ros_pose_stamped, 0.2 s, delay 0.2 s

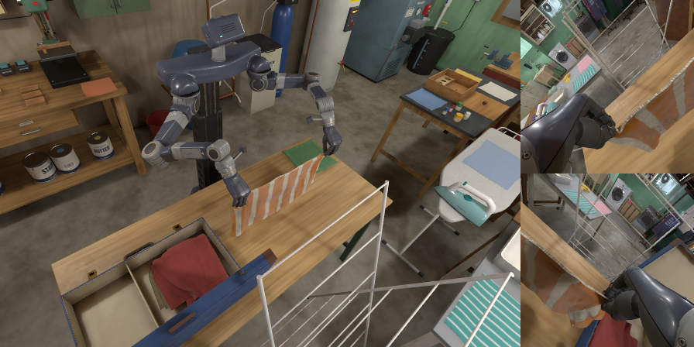R 591 -258 326, 0 0 -100, 99 13 0, 0, tips 12 41 124, 22 49 125, 1 51 126, -13 47 122, -28 49 109. L 593 260 327, 0 0 -100, -99 14 0, 0, tips 15 -39 124, 22 -53 126, 5 -49 126, -13 -47 122, -27 -49 109. Base. Camera 1129 -682 1235, -49 47 -73, 62 78 9
right_pose: {position: {x: 0.5914, y: -0.2577, z: 0.3265}, orientation: {x: 0.658, y: 0.753, z: -0.001, w: 0.000}}
right_gripper: {position: 0.0000}
right_thumb: {thumb_x: 0.0116, thumb_y: 0.0408, thumb_z: 0.1243}
right_index: {index_x: 0.0223, index_y: 0.0489, index_z: 0.1253}
right_middle: {middle_x: 0.0013, middle_y: 0.0506, middle_z: 0.1258}
right_ring: {ring_x: -0.0128, ring_y: 0.0473, ring_z: 0.1219}
right_little: {little_x: -0.0277, little_y: 0.0489, little_z: 0.1095}
left_pose: {position: {x: 0.5927, y: 0.2600, z: 0.3272}, orientation: {x: -0.656, y: 0.754, z: 0.000, w: 0.000}}
left_gripper: {position: 0.0000}
left_thumb: {thumb_x: 0.0154, thumb_y: -0.0387, thumb_z: 0.1244}
left_index: {index_x: 0.0218, index_y: -0.0525, index_z: 0.1263}
left_middle: {middle_x: 0.0052, middle_y: -0.0490, middle_z: 0.1265}
left_ring: {ring_x: -0.0129, ring_y: -0.0473, ring_z: 0.1216}
left_little: {little_x: -0.0272, little_y: -0.0493, little_z: 0.1093}
base: {forward: 0.0000, left: 0.0000, turn_left: 0.000}

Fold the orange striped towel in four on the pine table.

right_pose: {position: {x: 0.5825, y: -0.2577, z: 0.3105}, orientation: {x: 0.658, y: 0.753, z: -0.001, w: 0.000}}
right_thumb: {thumb_x: 0.0207, thumb_y: 0.0791, thumb_z: 0.1024}
right_index: {index_x: 0.0176, index_y: 0.0259, index_z: 0.1139}
right_middle: {middle_x: 0.0054, middle_y: 0.0376, middle_z: 0.1189}
right_ring: {ring_x: -0.0128, ring_y: 0.0472, ring_z: 0.1219}
right_little: {little_x: -0.0280, little_y: 0.0496, little_z: 0.1094}
left_pose: {position: {x: 0.5839, y: 0.2601, z: 0.3106}, orientation: {x: -0.656, y: 0.754, z: 0.000, w: 0.001}}
left_thumb: {thumb_x: 0.0206, thumb_y: -0.0769, thumb_z: 0.1024}
left_index: {index_x: 0.0192, index_y: -0.0295, index_z: 0.1143}
left_middle: {middle_x: 0.0049, middle_y: -0.0355, middle_z: 0.1186}
left_ring: {ring_x: -0.0129, ring_y: -0.0480, ring_z: 0.1216}
left_little: {little_x: -0.0271, little_y: -0.0501, little_z: 0.1093}
base: {forward: 0.0000, left: 0.0001, turn_left: 0.000}
